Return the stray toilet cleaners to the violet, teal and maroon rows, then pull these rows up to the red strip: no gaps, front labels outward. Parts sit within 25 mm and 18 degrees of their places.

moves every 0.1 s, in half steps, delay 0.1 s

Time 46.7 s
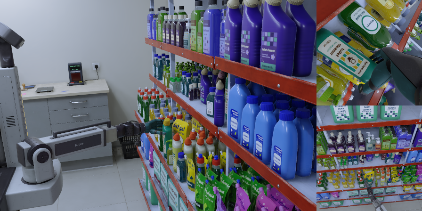C515 R512661699595508470530502595082t515499622i521597621m504595623r488595620l472595602e438652671

hold
Rl500499500
hold
R499496498l500501500
R489476505500496500500l500501500
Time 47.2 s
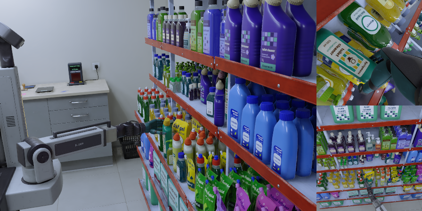C515 R511660699595508470530502596080t515500622i521595622m504595623r488595620l472595602e438651671

R479452511500494500500t500499500i500501500m500501500r500501500l500501500
R476428511501494502500
R477412508t500498500i500502500m500502500r500502500l500501500
R483402506501500502500
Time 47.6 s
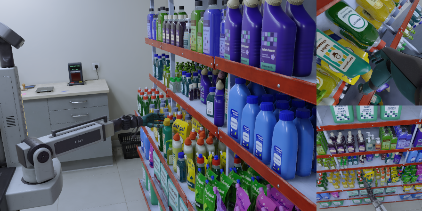C515 R506646702596509474526502596082t515499622i521596621m504596623r488596620l472596602e433639671

R491400504m500502500r500502500l500501499
R496400500500502500500i500501500
R498400501501504502500t500498500i500502500m500502500r500502500l500501499
R503402501
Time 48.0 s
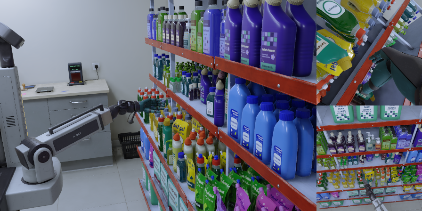C515 R504623702595511472528502596085t515497622i521597621m504598623r488599620l472597601e432620673

R507406500l500501499
R513416499500498500500m500501500
R519428497501496502500t500498500i500502500m500502500r500502500l500502499
R526448495501492502500
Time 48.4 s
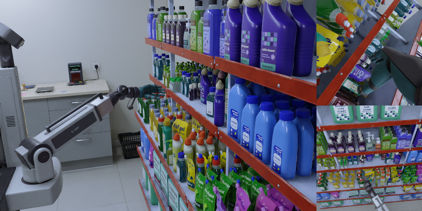C515 R507604703596512473527502596088t515495622i521599621m504600623r488600620l472598600e435604673

R533466493501486502500t500498500m500502500
R548476490502478503500t500497500i500503499m500503500r500502500l500502499
R561478487500472504500t500498500i500502499
R568480484500468504500t500497500i500503499m500504500r500502500l500503499
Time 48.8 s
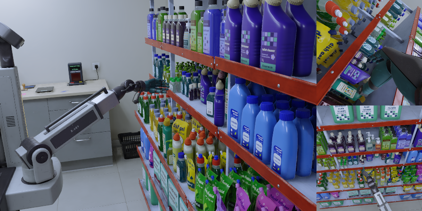C515 R516598701598515488512503599093t515492622i521601620m504603623r488603620l471600599e447597666

R571482485503466505500m500502500r500502500
R573486488503470505500t500495498i500505498m500505498r500505498l500504498
R577488493503474505500t500497499i500503499m500503499r500503499l500502498
R583490499502478503500t500495497i500505497m500505497r500506497l500504497
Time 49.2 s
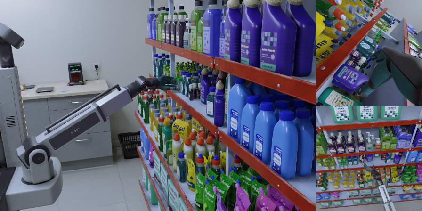C515 R532595700598518511489501599093t515488621i521606618m504607622r488607618l471603597e467592657

R588492503500482504500t500498499i500501499m500501499r500502499l500501499
R588496507500488504500t500497498i500503498m500503498r500503498l500503498
R585498509501492502500
R573500510501494502500t500498499r500502499
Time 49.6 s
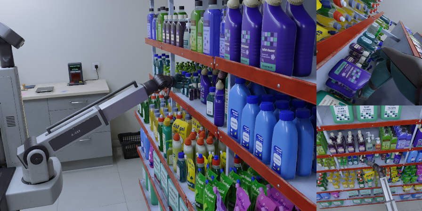C515 R552594702596521521479501598093t515485619i521609616m504610620r487611617l471606595e489589656

R557500506500496500500
R530498502
R509498499
hold
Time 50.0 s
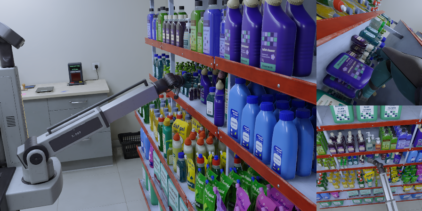C515 R559594704595521522477501597093t515484619i521609616m504611620r487612616l471607595e497589656

hold
R517500501501500502500
R534500504
R541500504
R540500503
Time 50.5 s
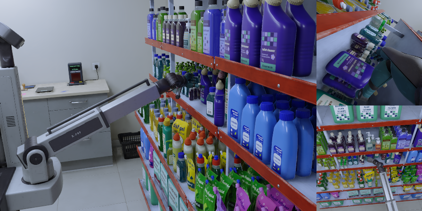C515 R565594705595521522477500597093t515484619i521609616m504611620r487612616l471607595e503588658

R534500502502502499500
R527500501
R514498500
hold
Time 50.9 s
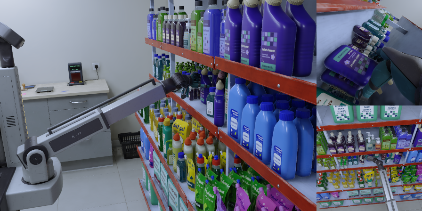C515 R571594706595521522478500598093t515484619i521609616m504611620r487612616l471607595e508588659

Rt500502501i500498501m500498501r500497502l500498501
Rt500505503i500494503m500495503r500494503l500495503
Rr500493503
Rt500504502i500495502m500495502r500493502l500496503
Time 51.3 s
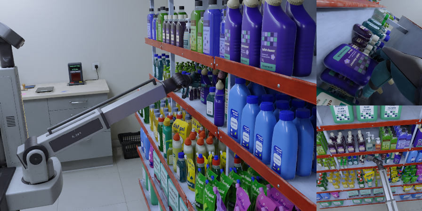C515 R571593706595521522478500598093t515488621i521605618m504607622r488607619l471603597e508588659

Rt500504501i500496502m500495501
Rm500495500r500495500
Rt500503500m500495500r500496500l501499501
Rt500502500i500498501m500495500r500496500
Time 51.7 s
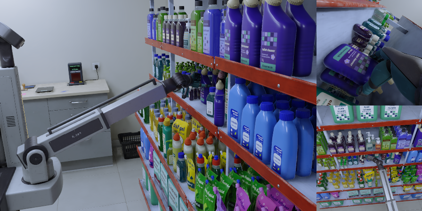C515 R571593706595521522478500598093t515492622i521601620m504602623r488601620l471601599e508588659

Rt500503500i500496501m500494500r500496500l500498501
Rt500505500i500496501m500494500r500501500l500498501
Ri500501500m500494500r500501500l500498501
Rt500501500i500506498m500500501l500501500
Rt500511501i500499500m500496500r500499500l500498501
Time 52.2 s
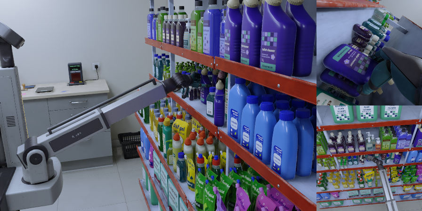C515 R571593706595521522478500598088t515496622i521601620m504597623r488600620l472598600e508588659

Rt501525501i500491502m500491500r500497501l500496502
Rt501535499i499484504m500486500r500495501
R501492497m500485500r500494501l500503499
R501488497t501533498m501484500l500501500
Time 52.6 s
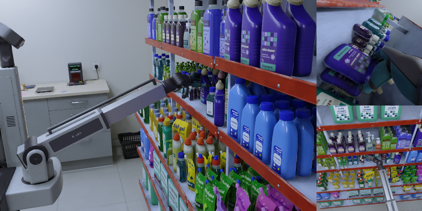C515 R571593706595521522478500598084t515499623i521599620m504597623r487599620l472597601e508588659

Rm501485500
R501492497t497534497
Rt496534497l500499501
hold
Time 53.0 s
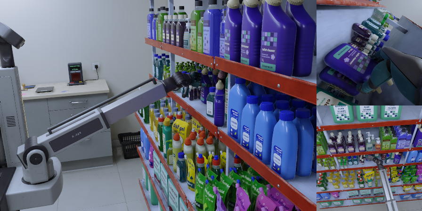C515 R571592706595521522478500598083t518499623i521598621m504596623r487597620l472598601e508587659

hold
R498496497t495534497i500488502m500487500l500498501
R497496495 B502501500
R493496493t494534497r501496500 B503502500
R493498493 B504502500
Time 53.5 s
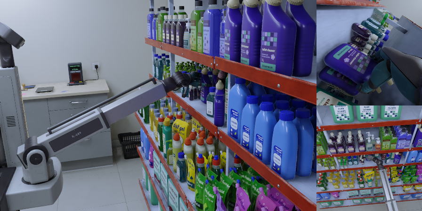C515 R571592706595521522478500598083t518499623i522598621m504596623r488597620l472596602e508587659

R491498489 B505503500
R489496486 B507504500
R487496487t494534497r500494501l501498501 B508504500
R486498485 B509504500
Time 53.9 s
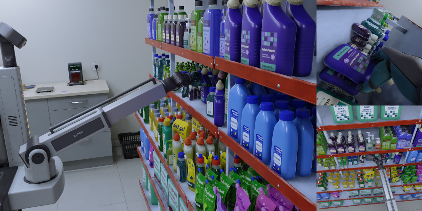C515 R570592706595521522478500598083t517499623i522598621m504596623r488597619l472596602e508587659

R482498483 B509505500
R480496484 B510506500
R480496484 B511506500
R481498481 B512506499
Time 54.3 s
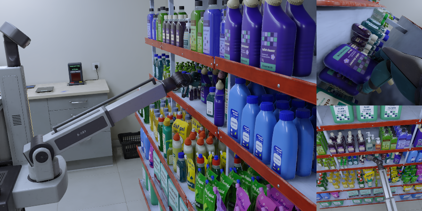C515 R570592706595521522478500598083t516498623i522597621m504596623r488597619l472595602e508587659

R479496478 B513507499
R477496479 B513508500
R475496480 B513508500
R474496479t493535497i499489502m501487500r501495501 B514507500
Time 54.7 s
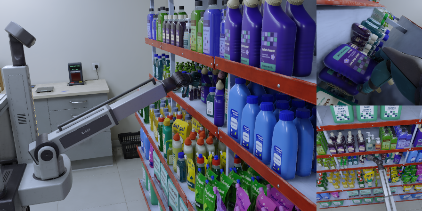C515 R570592706595521522478500598083t516498623i522597621m504596623r488597619l472595602e508588660

R476496475 B514507500
R478498476 B514508500
R474498479500498500500 B515508500
R474498479 B515508500
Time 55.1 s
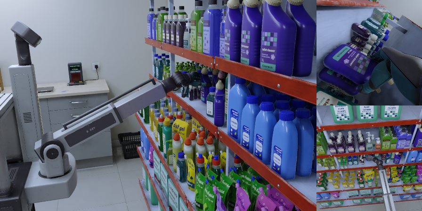C515 R570592706595521522478500598083t515498623i522597621m505596623r488597620l473595602e508588660

R478496476 B514508500
R476496477 B513507499
R476496477 B513507499
R479496478t495535497i499490502r500495501l499498501 B513507500
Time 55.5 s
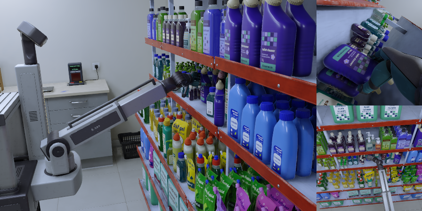C515 R570592706595521522477500597083t515498623i522597621m505596623r488597620l473595602e508588660

R478496481 B513507500
R479498483 B512507500
R482498483 B511506500
R482496483 B510505500
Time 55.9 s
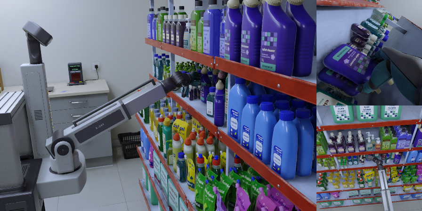C515 R570592706595521522477500597083t515498623i522597621m505596623r488597620l472595602e508589661

R484496482 B510505500
R486498485 B509505500
R488498489 B507504500
R488496489t496535497i499491502l500498501 B506503500
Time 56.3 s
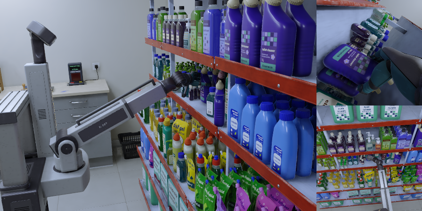C515 R570592706595521522477500597083t515498623i522597621m505596623r488597620l472595602e508589661

R491496489 B505503500
R495498492 B504503500
R494496494 B503502500
R497496495
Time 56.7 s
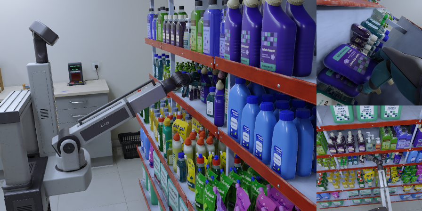C515 R570592706595521522477500597083t515498623i522597621m505596623r488597620l472595602e508589662

hold
hold
hold
R495494496498498501500
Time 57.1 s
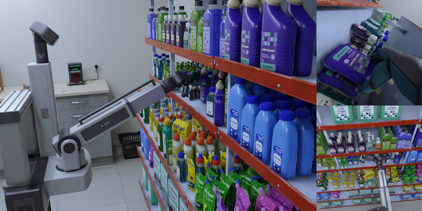C515 R570592706595521522477500597083t515498623i522597621m505596623r488597620l472595602e508589662

R487486492497496502500
R470472491498494504500
R455460493496490505500
R445464500497490502500
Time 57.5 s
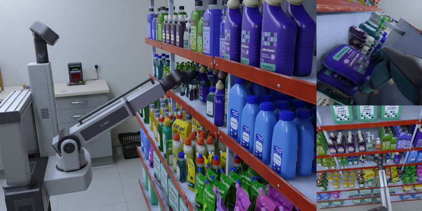C515 R565588705594524525474501596083t515498623i522597621m505596623r488597620l472595602e504583659

R438478507498492501500
R428490521498494501500t497535497l501497501
R423496536500496500500
R431496555
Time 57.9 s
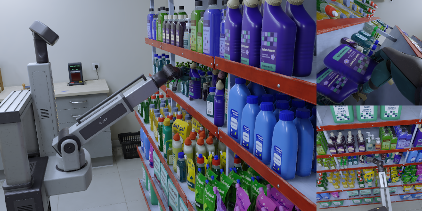C515 R548584710592525530468503595083t516498623i522597621m505596623r488597620l473595602e491581662

R443498570501502502500l500501500
R456498586501504502500
R465498597500506500500
R474498600500508500500r500495501l500498501
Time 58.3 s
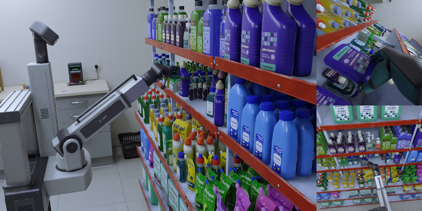C515 R537584729593525527471503596083t516498623i522597621m505596623r488597620l473596601e481581678

R480496601500508500500
R484496601500508500500
R488498596500508500500
R493498585500506500500
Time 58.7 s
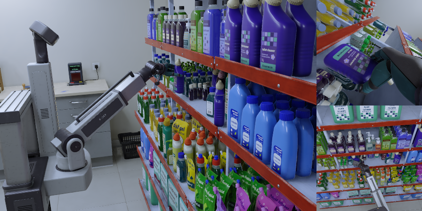C515 R533584749594525521477503597083t516498623i522598621m505596623r488597620l473595602e476580700

R499498572
R505504552
R508512531
R506522513502498499500
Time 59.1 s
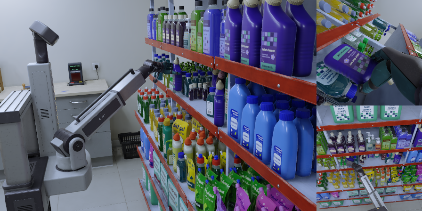C515 R533586764595526519479503598083t516498623i522598621m505596623r488597620l473595602e477581712

R504530502
R501532497
R501528497
R501516497
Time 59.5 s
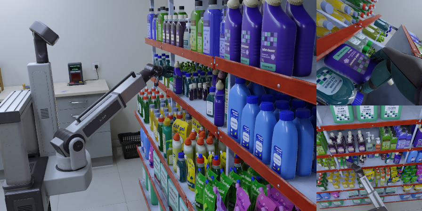C515 R533593765595525520479502598083t516498623i522598621m505596623r488597620l473595602e477587712

Rt496526499i499494501m500490500r500496501
Rt499509501i500498501m500497500r500499500l500499500
Rt501500500i501500500m501500500r501500500l500501500
Rt501500500i501501500m501501500r501501500
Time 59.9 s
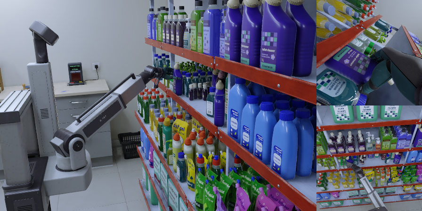C515 R533593764595525520479502598086t515496622i521598621m504596623r488597620l472595602e477588712

Rt501501500m501502500r500502500
Rt501501501i500502500m500502500r500502500l500501499
Rt501499501i500503499m500504500r500503500l500502499
Rt501495499i500507497m500509499r500505500l500506497
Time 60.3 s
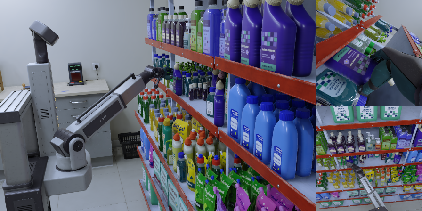C515 R533593764595525520479502598090t516493622i522599620m505598623r488599620l472597601e477588712

Rt500493498m499508499r500505499l500507496
Rt499494498r499506499l500505497
Rt499497499i499501499
Rt499500500
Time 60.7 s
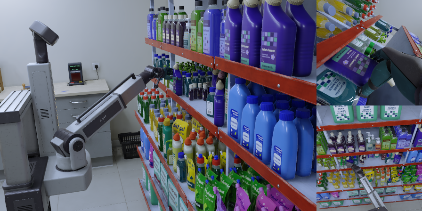C515 R533593765595525520479502598093t516487621i522606618m504606622r488606619l472603597e477588712

Rl499500500
Rt500501500r500502499
hold
R498500497
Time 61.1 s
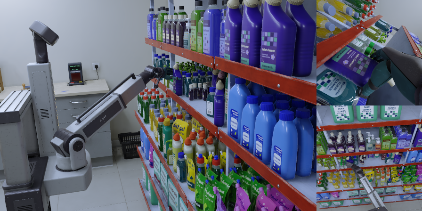C515 R533593765595525520479502598093t515488621i521605618m504606622r487608618l471603597e477588712

R477492491r500499500
R458480479i500500501r500498501
R457470466
R471464455501504497500t500501501m500498501r500497501l500499501
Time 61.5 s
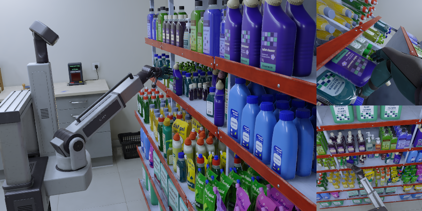C515 R527591762595525520479502598093t515488621i521606618m504606622r487608619l471603597e470585708

R489464450501508494500t500502501i500498501m500499501l500498501
R501466454501510494500t500510502i500494502m500497501r500496500l500497502
R511474462501510494500t500502500i500496501l500498501
R517484467503510493500t500503500i500496501m500496500r500496500l500498501
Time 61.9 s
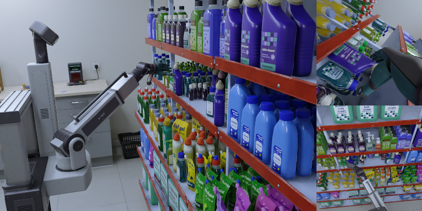C515 R524583751597521515484502599093t515493622i521602620m504604623r487604619l471601599e466581701

R525490462502514492500t500503501i500501500m500499500l500498501
R534492454501518490500t500513502i500497501m500498500r500497500l500497501
R539492453502516489500t500503500i500502500r500497500l500501500
R541496457502512489500t500501499i500499501m500496500r500496500l501500500
